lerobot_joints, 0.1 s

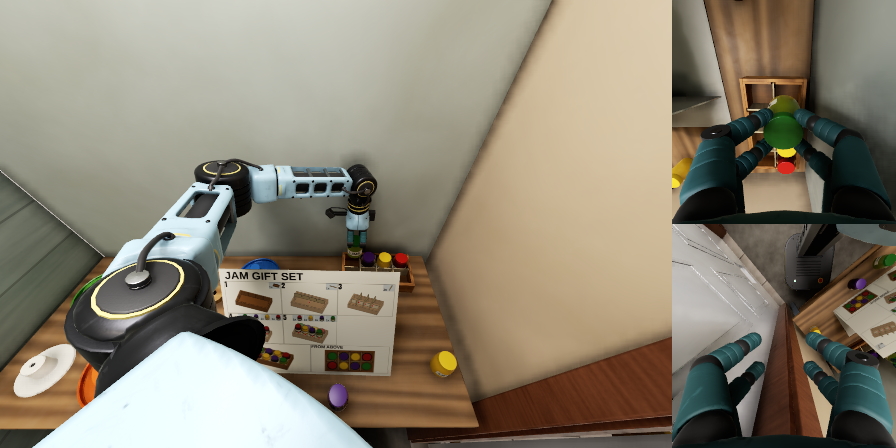R joints 19 132 25 131 -30 92 134, 261 -228 497, 0 0 -100, 0 100 0, 45, tips 19 -31 131, 19 30 131, -19 30 131, -19 -30 131. L joints 76 55 -89 86 -97 78 70, 514 307 165, 0 -1 -100, 79 61 0, 20, tips 19 18 130, 19 -19 131, -19 -19 130, -19 18 131. Torso joints 843. Base. Head 40 45. Camera 114 53 707, 54 45 -71, 64 -77 0
{"right_j1.pos": 18.7, "right_j2.pos": 132.3, "right_j3.pos": 25.0, "right_j4.pos": 130.6, "right_j5.pos": -29.9, "right_j6.pos": 91.7, "right_j7.pos": 134.2, "right_grip.pos": 41, "right_thumb_x.pos": 18.6, "right_thumb_y.pos": -31.0, "right_thumb_z.pos": 130.9, "right_index_x.pos": 18.6, "right_index_y.pos": 30.4, "right_index_z.pos": 131.3, "right_middle_x.pos": -18.6, "right_middle_y.pos": 30.4, "right_middle_z.pos": 131.3, "right_ring_x.pos": -18.6, "right_ring_y.pos": -30.4, "right_ring_z.pos": 131.3, "left_j1.pos": 76.0, "left_j2.pos": 54.7, "left_j3.pos": -89.3, "left_j4.pos": 86.3, "left_j5.pos": -97.2, "left_j6.pos": 78.5, "left_j7.pos": 69.7, "left_grip.pos": 18, "left_thumb_x.pos": 18.7, "left_thumb_y.pos": 17.7, "left_thumb_z.pos": 130.1, "left_index_x.pos": 18.6, "left_index_y.pos": -18.8, "left_index_z.pos": 130.5, "left_middle_x.pos": -18.6, "left_middle_y.pos": -19.1, "left_middle_z.pos": 130.5, "left_ring_x.pos": -18.6, "left_ring_y.pos": 18.0, "left_ring_z.pos": 130.6, "t1.pos": 842.6, "forward.pos": 0.0, "left.pos": 0.0, "turn_left.pos": 0.0, "pan.pos": 40.0, "tilt.pos": 45.0}

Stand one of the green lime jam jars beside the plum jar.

{"right_j1.pos": 18.7, "right_j2.pos": 132.3, "right_j3.pos": 25.0, "right_j4.pos": 130.7, "right_j5.pos": -29.9, "right_j6.pos": 91.7, "right_j7.pos": 134.3, "right_grip.pos": 40, "right_thumb_x.pos": 18.6, "right_thumb_y.pos": -30.6, "right_thumb_z.pos": 131.0, "right_index_x.pos": 18.6, "right_index_y.pos": 30.8, "right_index_z.pos": 131.3, "right_middle_x.pos": -18.6, "right_middle_y.pos": 30.8, "right_middle_z.pos": 131.3, "right_ring_x.pos": -18.6, "right_ring_y.pos": -30.8, "right_ring_z.pos": 131.3, "left_j1.pos": 74.5, "left_j2.pos": 53.9, "left_j3.pos": -89.8, "left_j4.pos": 83.8, "left_j5.pos": -97.9, "left_j6.pos": 76.7, "left_j7.pos": 68.1, "left_grip.pos": 5, "left_thumb_x.pos": 18.3, "left_thumb_y.pos": 6.6, "left_thumb_z.pos": 125.5, "left_index_x.pos": 18.6, "left_index_y.pos": -0.8, "left_index_z.pos": 123.5, "left_middle_x.pos": -18.6, "left_middle_y.pos": -1.0, "left_middle_z.pos": 123.0, "left_ring_x.pos": -18.6, "left_ring_y.pos": -0.2, "left_ring_z.pos": 122.7, "t1.pos": 842.7, "forward.pos": 0.2, "left.pos": 0.0, "turn_left.pos": 0.0, "pan.pos": 39.9, "tilt.pos": 45.0}
